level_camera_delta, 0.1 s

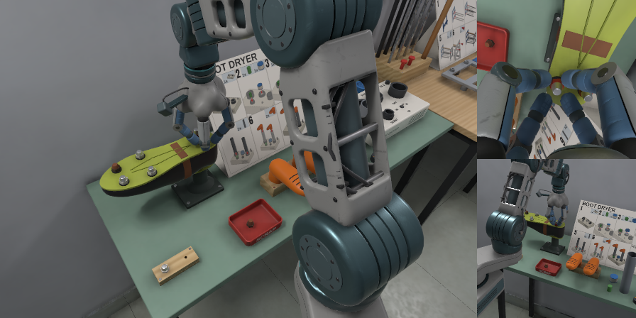R -65 488 550, 0 100 0, -10 0 99, 23, tips 0 -21 157, 21 0 157, 0 21 157, -21 0 157. Base. Camera 677, 2 71 70, 100 -2 0

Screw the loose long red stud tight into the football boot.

R500500500500444500499t500501500i500500500m500500500r500500500 B500500500
